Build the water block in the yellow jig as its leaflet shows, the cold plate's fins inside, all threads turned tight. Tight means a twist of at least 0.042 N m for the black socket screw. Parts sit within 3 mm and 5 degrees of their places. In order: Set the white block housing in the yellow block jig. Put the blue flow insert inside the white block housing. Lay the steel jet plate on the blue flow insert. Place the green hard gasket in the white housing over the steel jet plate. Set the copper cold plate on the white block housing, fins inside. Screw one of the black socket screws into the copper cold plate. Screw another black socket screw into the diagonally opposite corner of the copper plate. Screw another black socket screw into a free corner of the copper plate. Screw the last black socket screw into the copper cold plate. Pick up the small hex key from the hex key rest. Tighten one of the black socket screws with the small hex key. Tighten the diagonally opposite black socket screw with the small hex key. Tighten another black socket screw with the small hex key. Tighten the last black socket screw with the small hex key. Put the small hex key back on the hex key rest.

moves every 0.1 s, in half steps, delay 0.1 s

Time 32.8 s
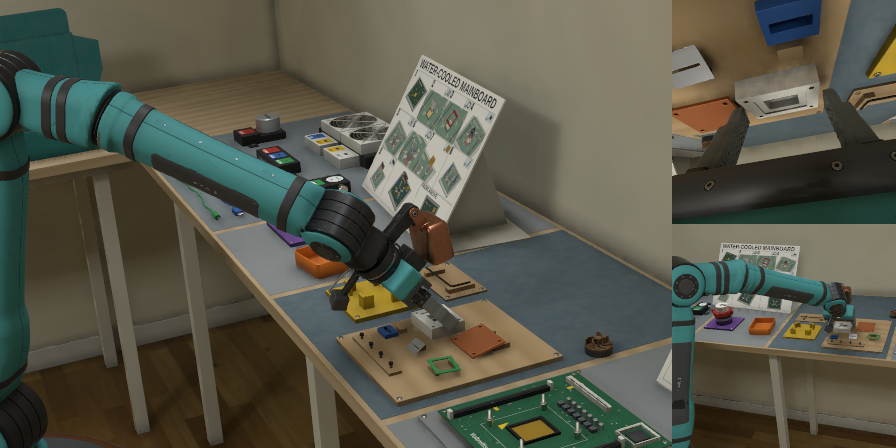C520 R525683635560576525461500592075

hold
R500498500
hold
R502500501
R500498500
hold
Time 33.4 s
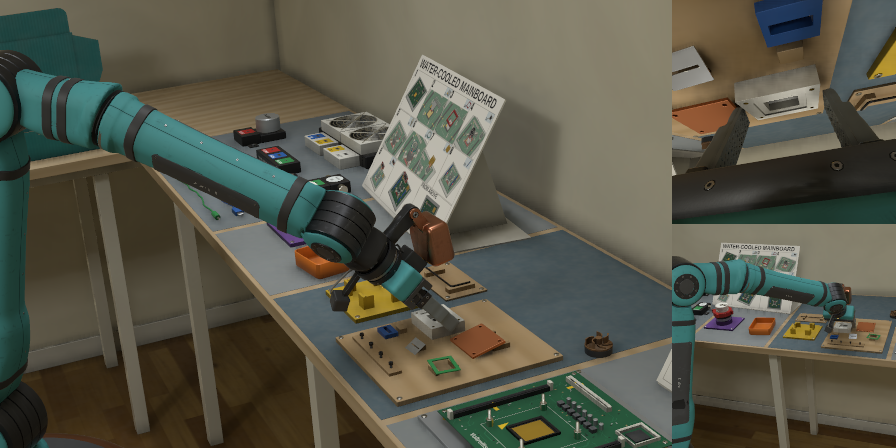C520 R525684635560576525461500592075

hold
R498496499500500500460
R498496499500500500460
R498498499500500500460
R497498501500500500490
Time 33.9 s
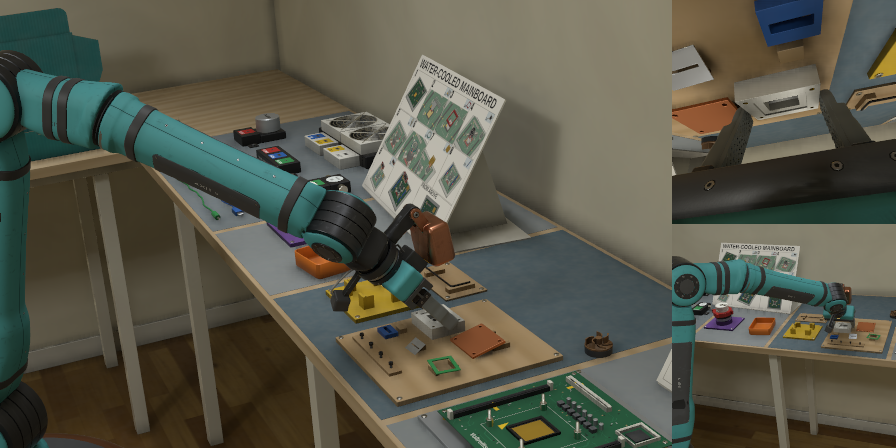C520 R525683635560576525461500592067

R496498500500500500490
R497498501500500500490
hold
R498498499
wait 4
R498480499
R495462502
R483446519
R467442542
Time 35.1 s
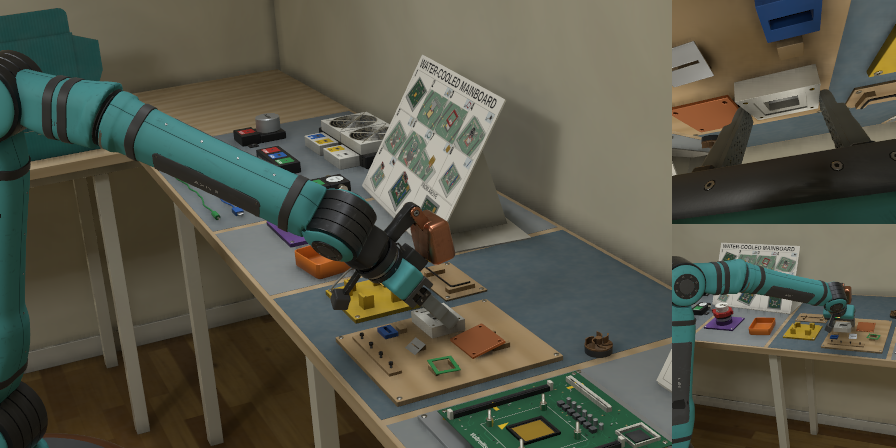C520 R526682635560576525461500592067

R449456570
R433472591500502500500
R422488602
R418494607
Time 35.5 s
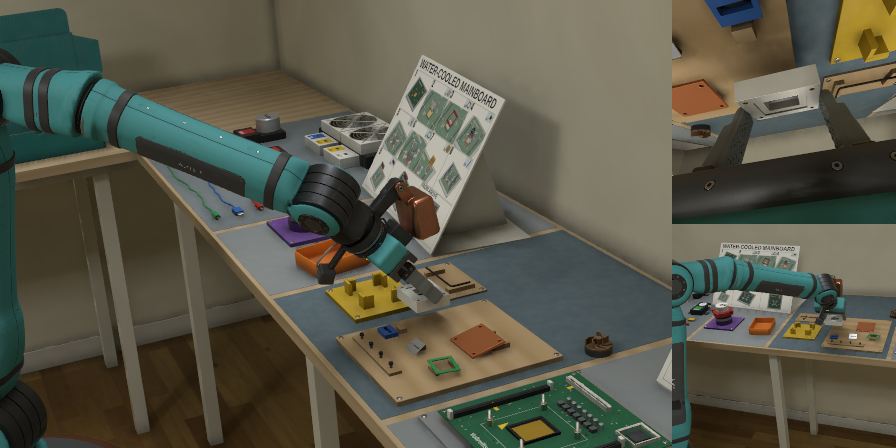C520 R519675644560576525461500592067

R419496607500502500500
R423498603
R438506583
R455516558
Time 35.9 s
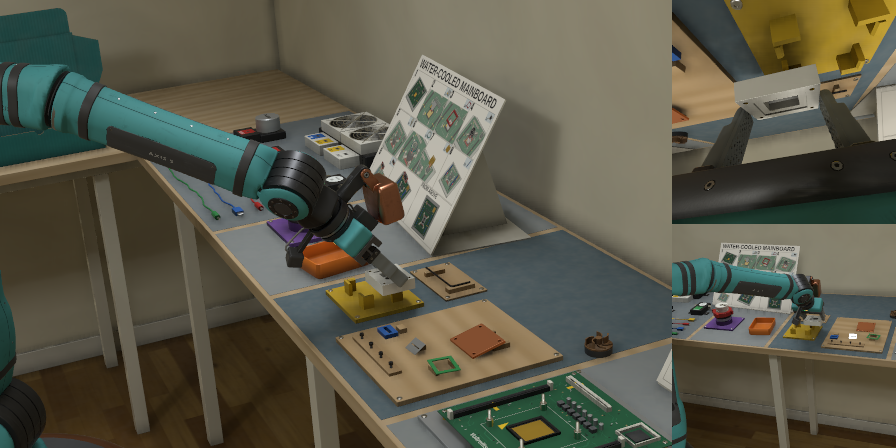C520 R506675662560576524463500593067

R475516531
hold
hold
hold
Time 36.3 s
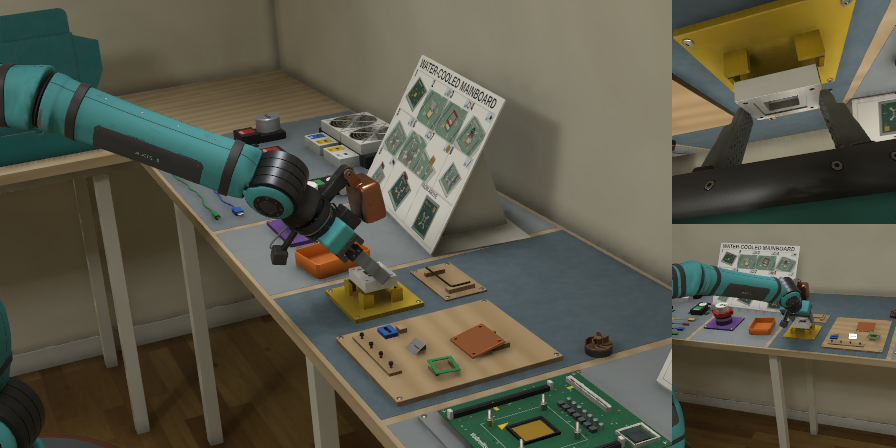C520 R502677668560577524463500593067

hold
R496502499
R496508499
R496518499
R498524499
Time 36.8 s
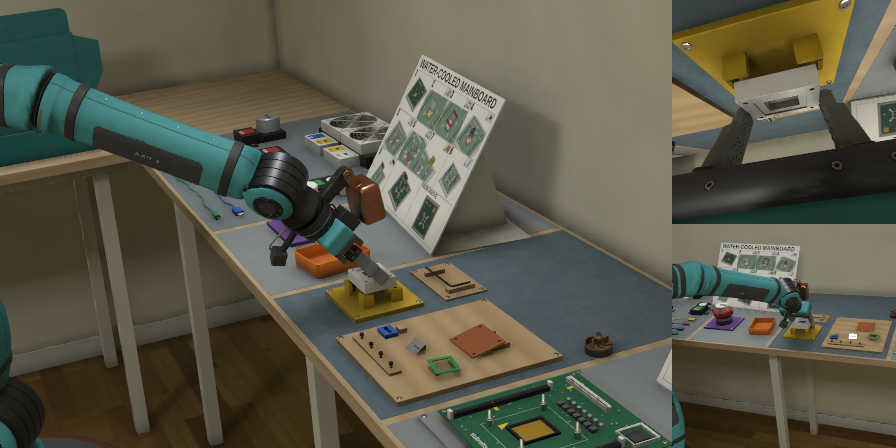C520 R502678668560577524463500593067

R498528499
R497524501
hold
hold
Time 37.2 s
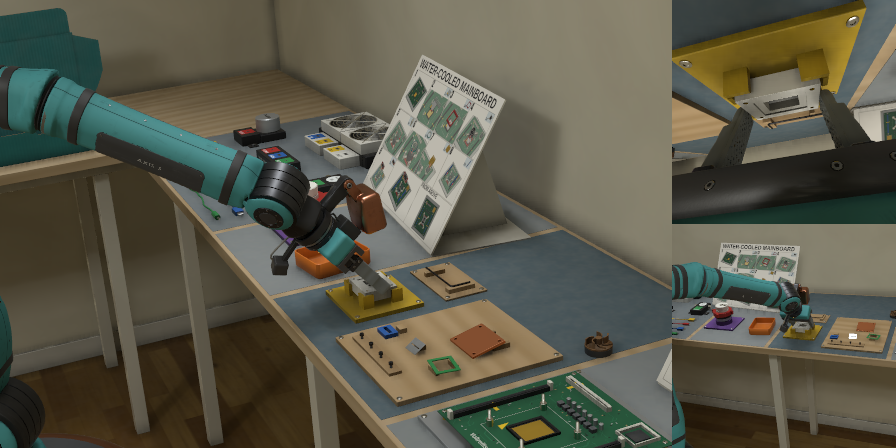C520 R502682668560576524463500593067

R496500499
hold
hold
hold
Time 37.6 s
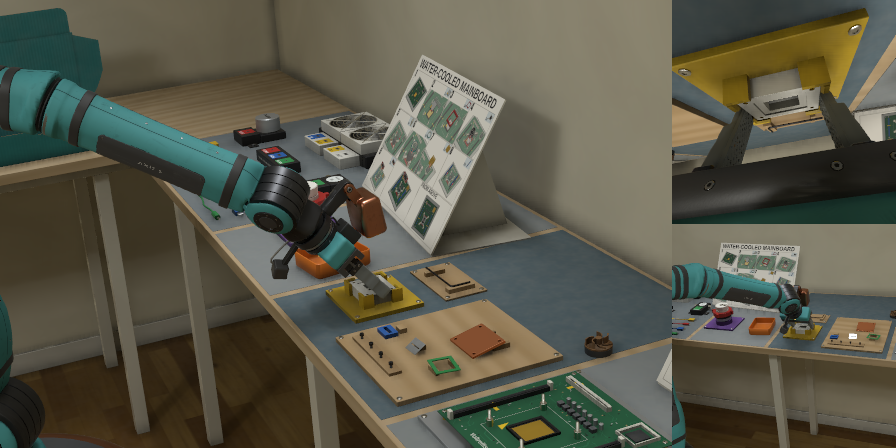C520 R502683668560576524463500593067

R498496499500500500510
R498496499500500500506
hold
hold
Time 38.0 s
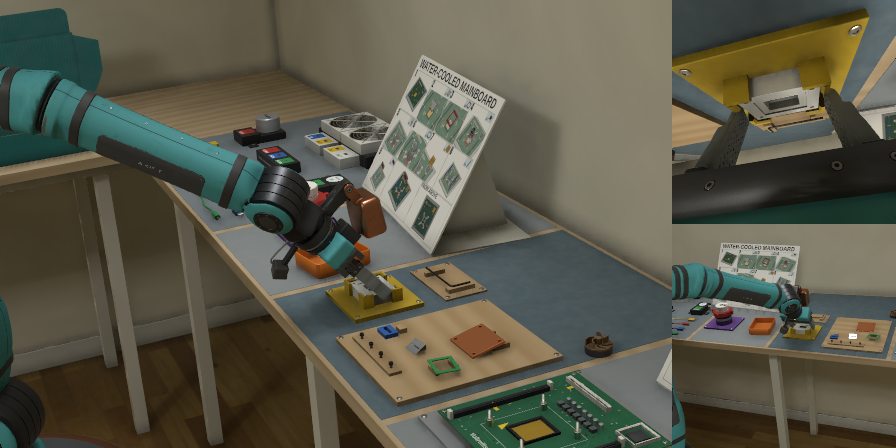C520 R502683668560576524463500593073

hold
hold
R497478497
R499460487
R503454454
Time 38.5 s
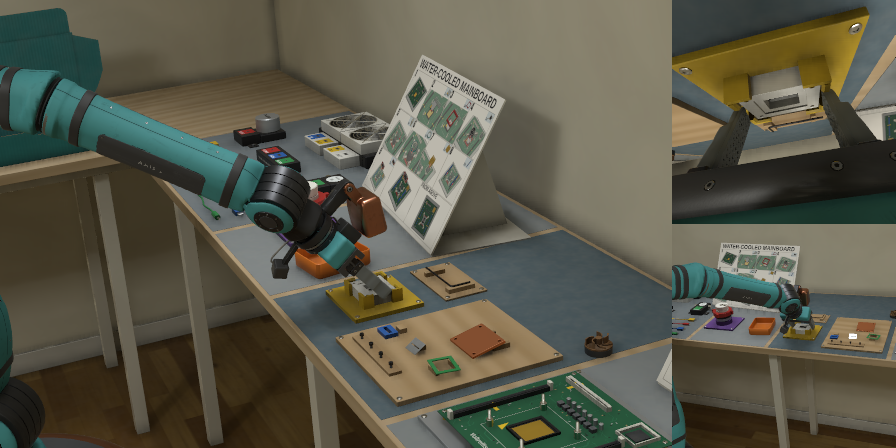C520 R502682668560576524463500593073

R507464417499500502500
R513480382
R515490366499500502464
R515496361
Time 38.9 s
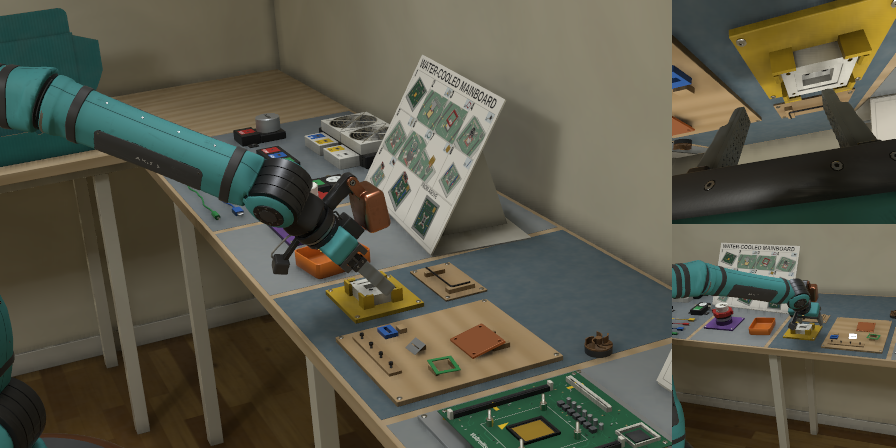C520 R503677655559577524463500593072

R513498365
R510514394
R506526427
R502526462
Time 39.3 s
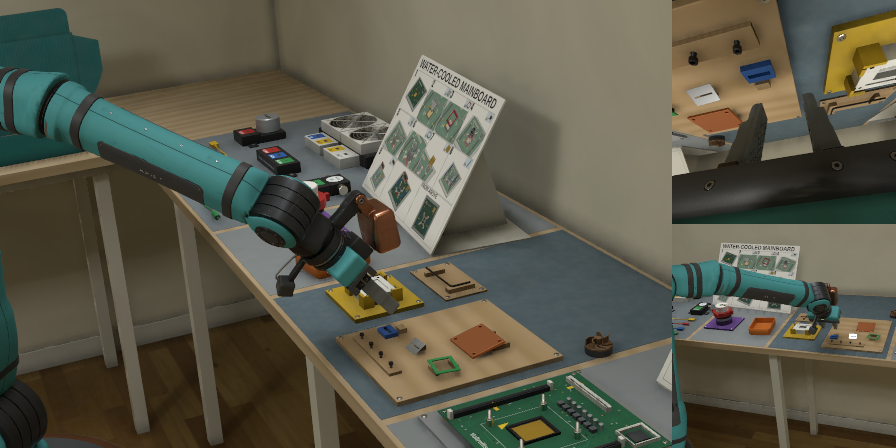C520 R506678636559577524463500593037

hold
hold
hold
hold
R497508501
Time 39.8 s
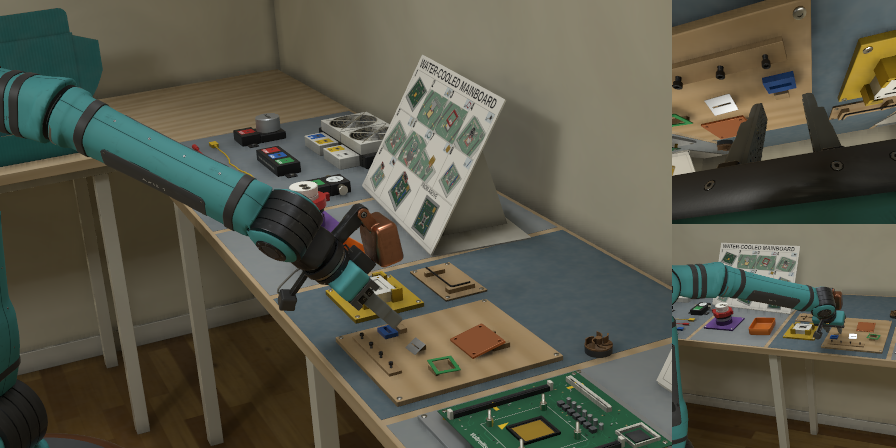C520 R506681632559577524463500593037

R497516501
R497522501
R497520501
hold
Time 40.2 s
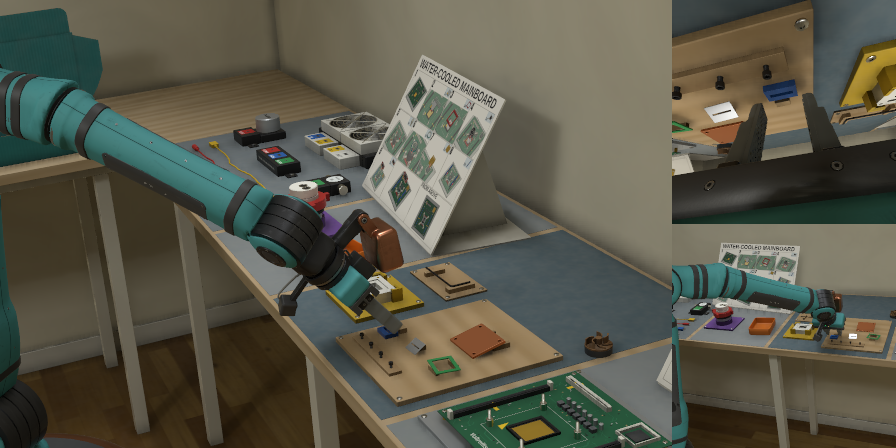C520 R506684632559577524463500593037

hold
hold
R498498499
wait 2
R498498499500500500463
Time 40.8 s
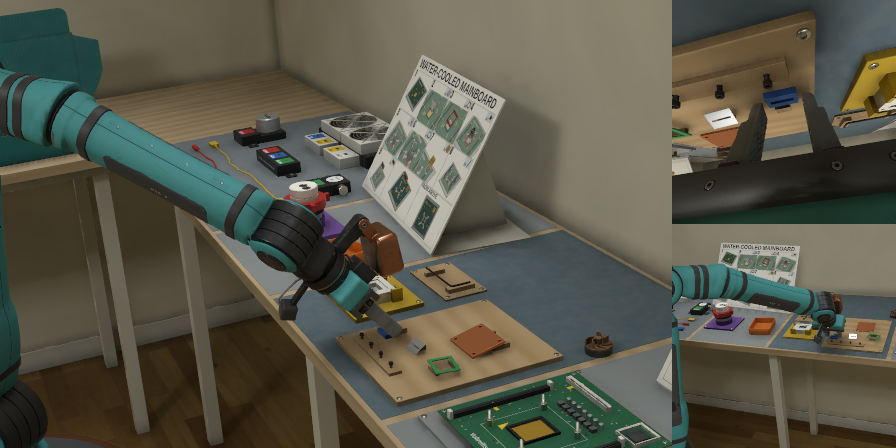C520 R506685632559577524463500593037

hold
hold
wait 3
R499480502
R499462504
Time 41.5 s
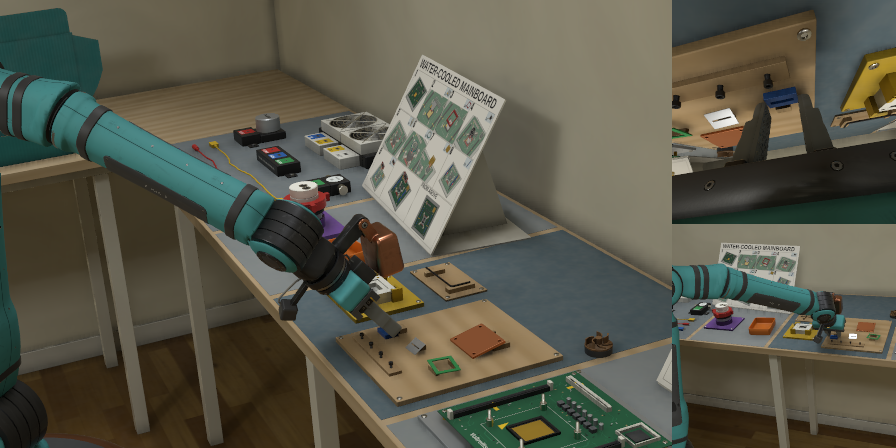C520 R506685632559577524463500593029

R496446522
R492442546
R487456581
R485474606
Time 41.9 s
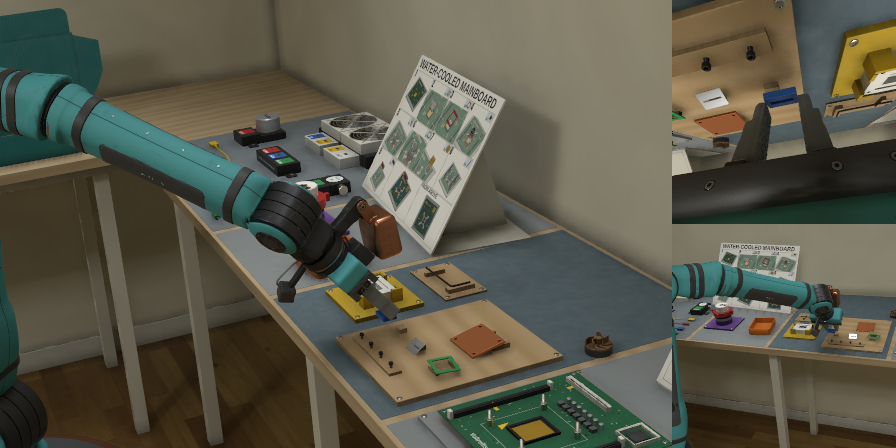C520 R506678636559577524463500593029

R483488624500500500500
R482496631
R483502624
R484510612
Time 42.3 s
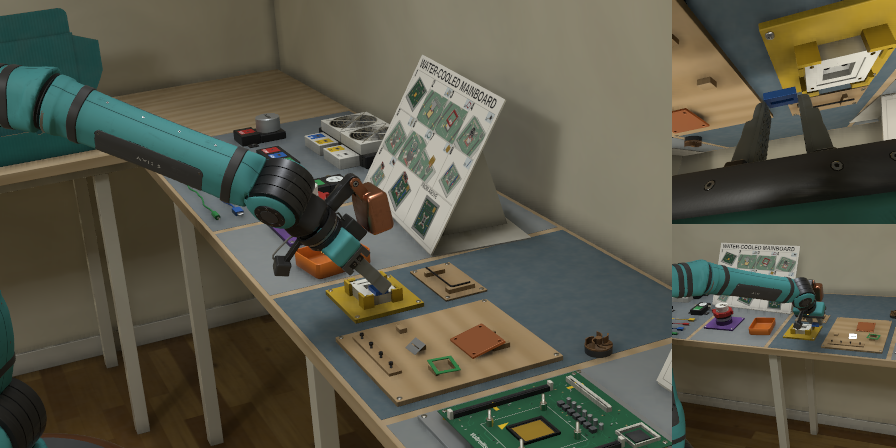C520 R503676657559577523463500593029

R485520580
R492526548
R494522521
hold
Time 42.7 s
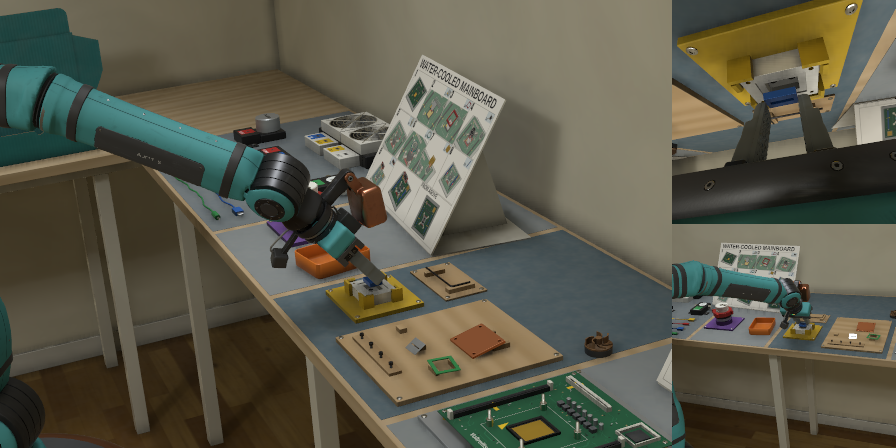C520 R502680668559577523463500593029

R497502501
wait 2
R498502499
R498504499
hold
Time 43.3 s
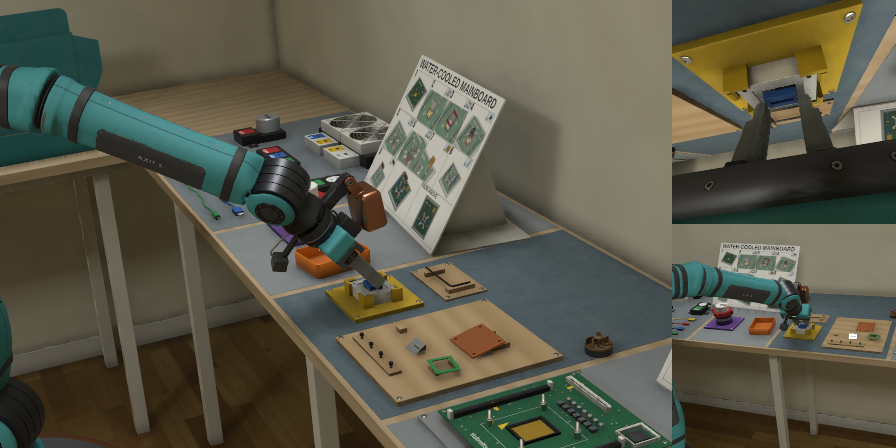C520 R502681668559577523463500593029

hold
hold
hold
R498498499500500500510
R498498499500500500506
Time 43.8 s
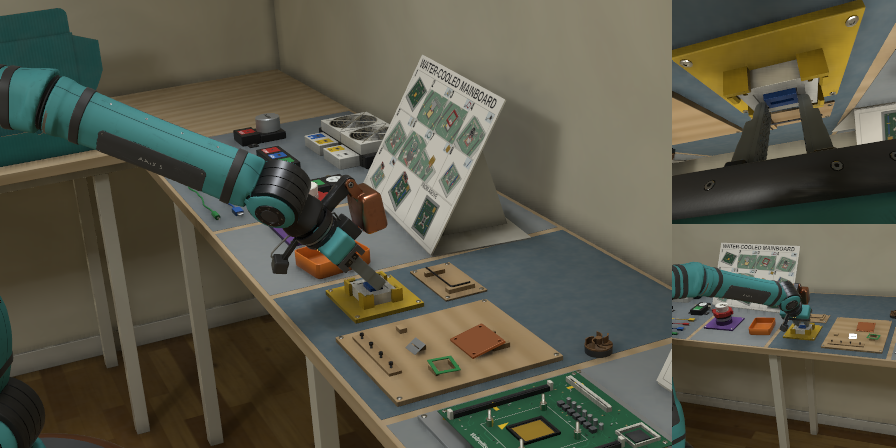C520 R502682668559577523463500593029

hold
hold
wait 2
R501480487
R506464470501500498503
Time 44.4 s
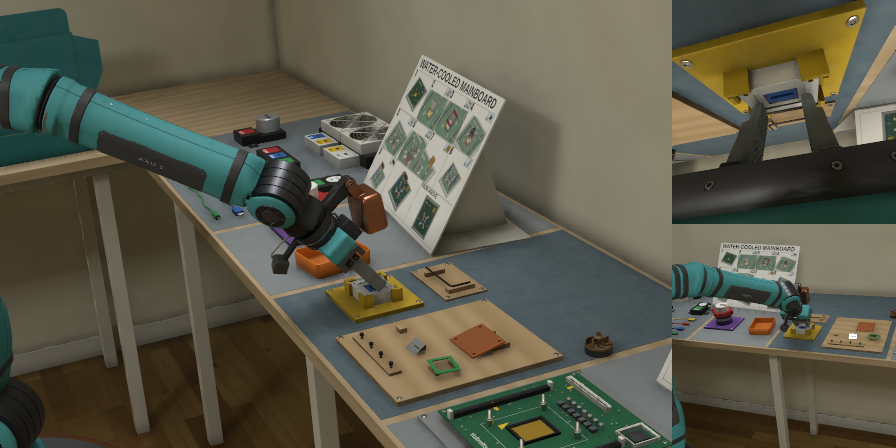C520 R502682668559577523463500593035

R515462435499498497500
R522474401500498496500
R530490376500496496500
R534494365500496494500
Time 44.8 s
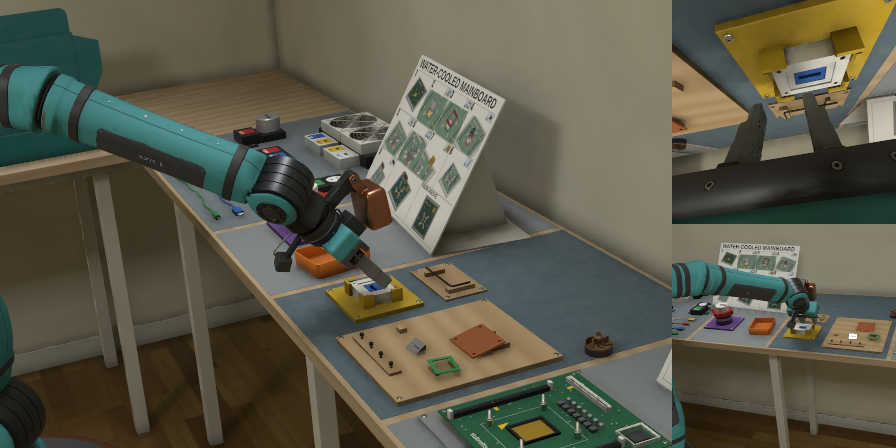C520 R505677658559577524462501593038

R534494360499496493500
R535496361499496493500
R533496362499498493500
R534498367499498493500
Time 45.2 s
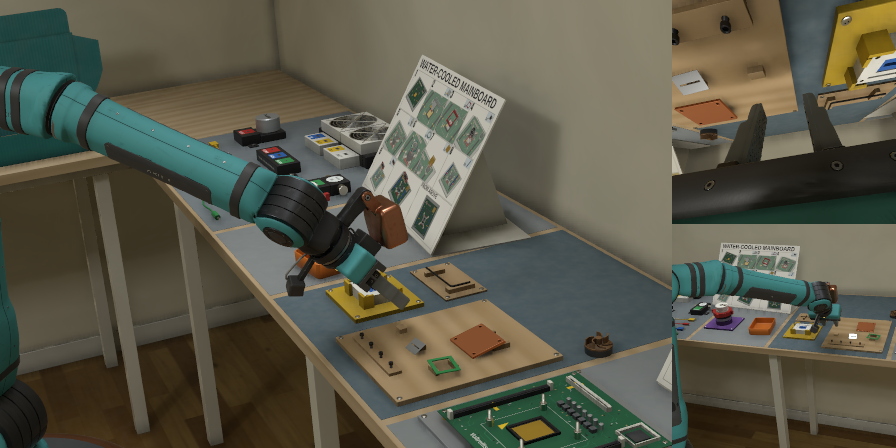C520 R511677634562575526460502591038

R528504388
R520510415499498497500
R511510450
R504506476
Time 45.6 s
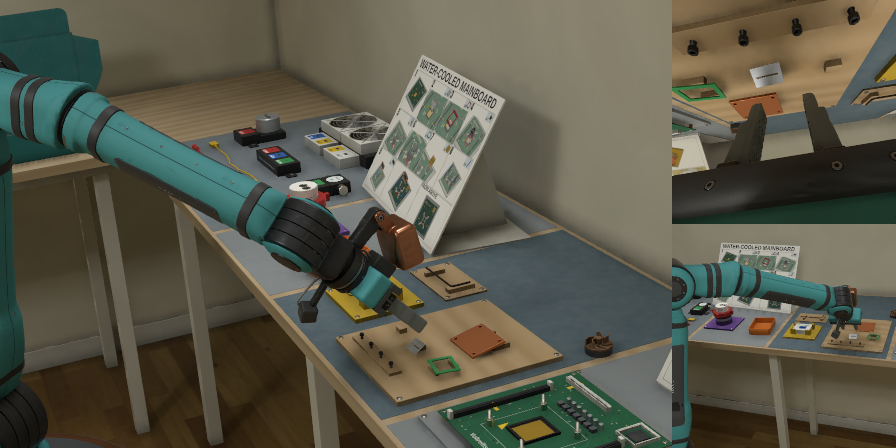C520 R515678619563573526459503591038

hold
hold
hold
hold
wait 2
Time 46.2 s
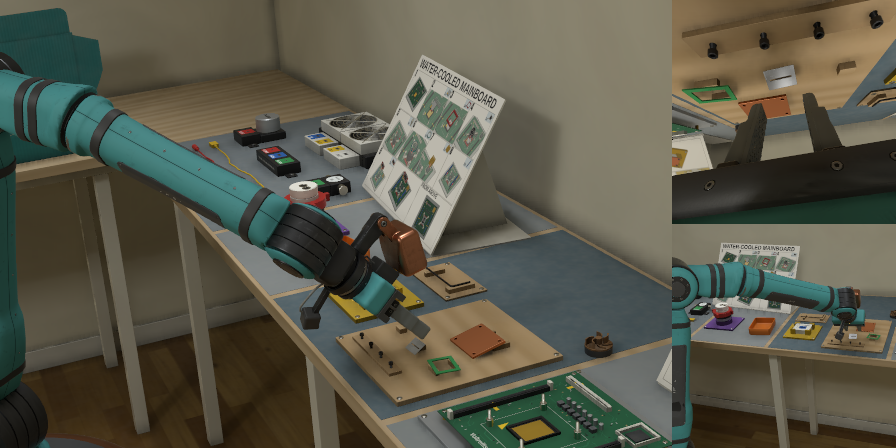C520 R515679617563573526459503591038

R497498501
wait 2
R497508501502500496500
R496518500502500495500
R496528500
R496528500501500494500
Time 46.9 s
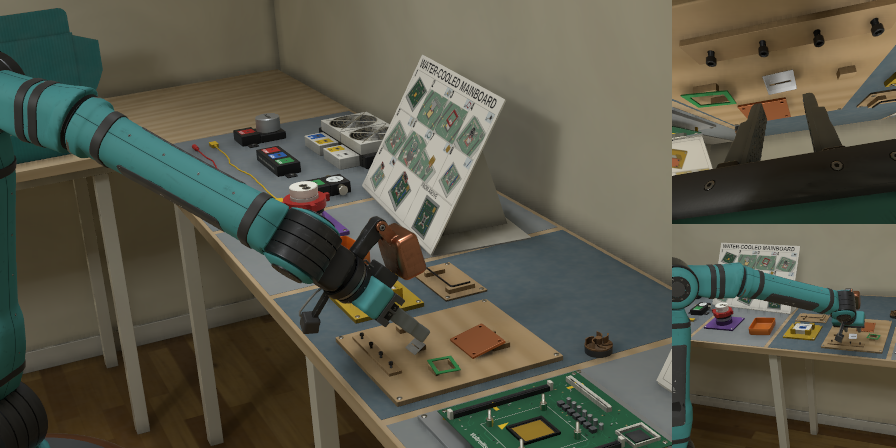C520 R515681617564572527459503591038

R497524501
R497520501
R497512501501500498500
hold
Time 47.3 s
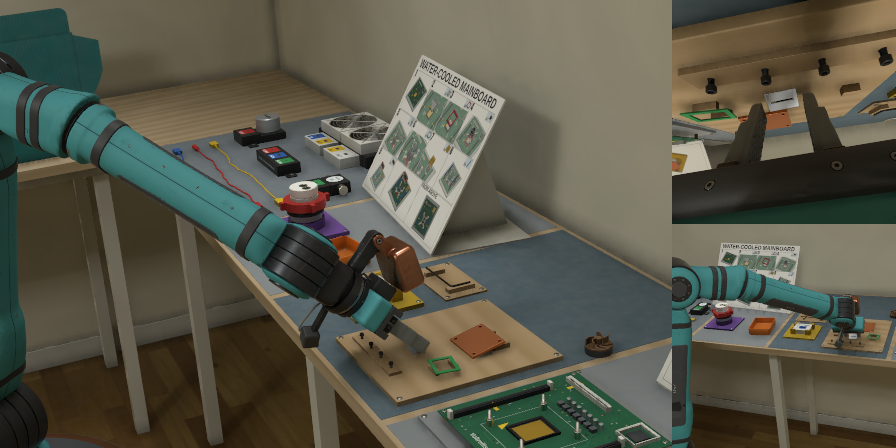C520 R515685617565571527459504591038

hold
hold
R498496499500500500462
hold
